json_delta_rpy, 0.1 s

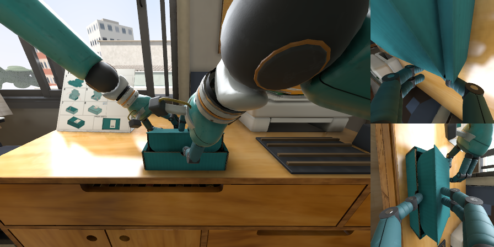R 457 -4 85, 66 24 -71, 73 1 69, 35, tips 0 -28 146, 12 24 147, -12 25 147. L 592 52 43, 25 -65 -72, 24 76 -60, 30, tips 0 24 145, 12 -23 146, -12 -23 146. Base. Head 0 23. Camera 199 0 229, 92 0 -39, 0 -100 0

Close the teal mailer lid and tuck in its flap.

{"right": {"position": {"x": -1.3, "y": 0.2, "z": -1.3}, "rotation": {"roll": 0.0, "pitch": 4.1, "yaw": -0.2}, "grip": 0.14, "thumb": {"thumb_x": 0.0, "thumb_y": 1.7, "thumb_z": 0.0}}}
